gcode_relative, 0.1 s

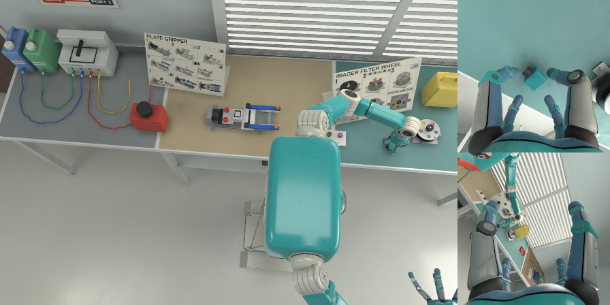R 420 -233 532, -10 99 -7, 92 12 36, 126, tips 0 -73 123, 72 0 123, 0 72 123, -72 0 123. L 478 388 58, 1 0 -100, 13 99 0, 58, tips 0 36 123, 36 0 123, 0 -36 123, -36 0 123. Base. Camera -154 -314 1814, -9 32 -94, 99 9 -6

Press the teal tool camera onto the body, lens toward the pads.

T2 G91 G1 X0.1 Y0.0 Z-8.7
